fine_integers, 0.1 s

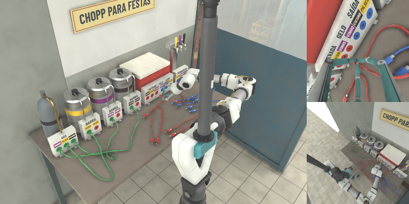R 639 -438 866, 68 3 -74, -74 -3 -68, 9, tips 0 -13 197, 5 3 198, -13 7 198. Base. Camera -387 685 1973, 56 -56 -61, -70 -71 1
63898,-43832,86603,-18180,17472,-6790,945,0,-1260,19732,482,279,19821,-1330,735,19838,0,0,0

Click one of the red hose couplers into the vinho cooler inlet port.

65129,-44512,85632,-17778,17633,-7174,44,0,-1136,19672,-863,282,19314,53,216,19339,11,6,0
